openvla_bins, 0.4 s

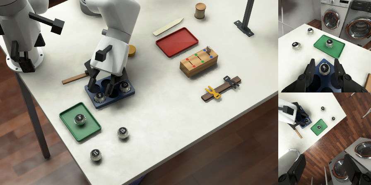R -267 -95 1168, 18 69 70, -11 72 -68, 89. L -118 -19 1424, -33 94 -4, -92 -31 23, 48. Camera 1197, 0 -59 -81

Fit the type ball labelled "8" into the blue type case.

128 128 128 128 128 128 255 128 97 87 142 133 125 200
